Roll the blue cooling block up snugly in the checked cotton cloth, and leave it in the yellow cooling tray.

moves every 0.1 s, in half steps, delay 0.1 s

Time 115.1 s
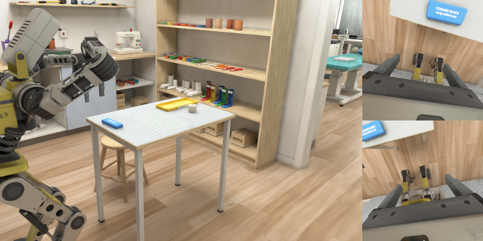C521 R405595587500600500569500428110e433552521 L368622652500600500569500428110e303578682

hold
R500496500 L500496500
R500482500e500482500 L500484500e500484500
R500466500e500464500 L500466500e500466500
R500454500e500456500 L500454500e500454500
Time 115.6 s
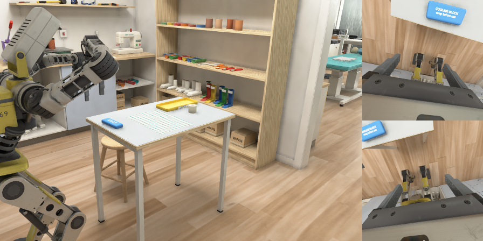C521 R405592587500600500569500428110e433551521 L368620652500600500569500428110e303576682

R500448500e497456501 L500446500e501452498
R500454500e499458502 L500454500e500458500
R500456500e500458500 L500458500e500458500
R500460500e500458500 L500460500e500458500
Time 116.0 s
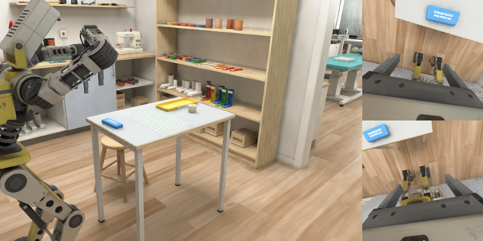C521 R405582587500600500569500428110e432541521 L368609652500600500569500428110e303567682

R500460500e500458500 L500458500e500458500
R500460500e500458500 L500460500e500460500
R500466500e503462499 L500468500e500462500
R500482500e503472499 L500482500e499474502
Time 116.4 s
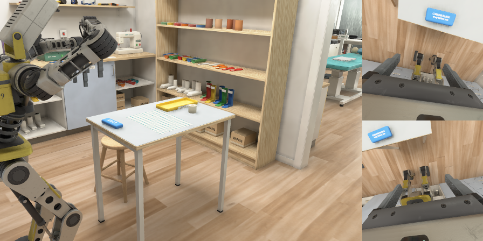C521 R405572587500600500569500428110e433530521 L368600652500600500569500428110e303555682

hold
hold
hold
hold
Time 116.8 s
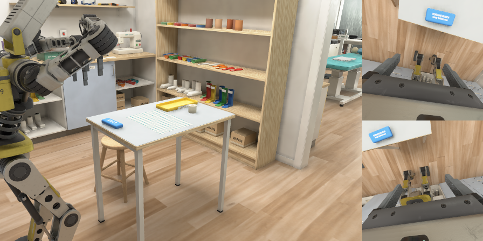C521 R405572587500600500569500428110e433529521 L368599652500600500569500428110e303554682

hold
B500500498
B501500493
B502500486
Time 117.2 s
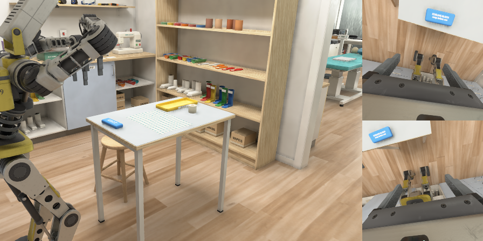C521 R405572586500600500569500427110e433529521 L368599651500600500569500427110e303554682

B503500479
B504500472
B505500466
L503500499 B506500460
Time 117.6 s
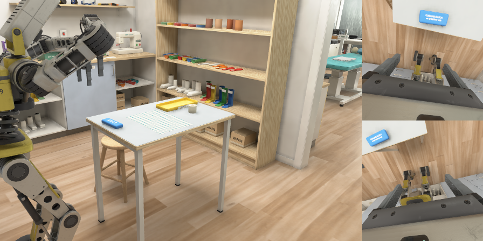C521 R407572582500600500564500423110e431529516 L375599649500600500564500423110e311554684

R501500498 B507500453
B507499447
B508499442
B509499437
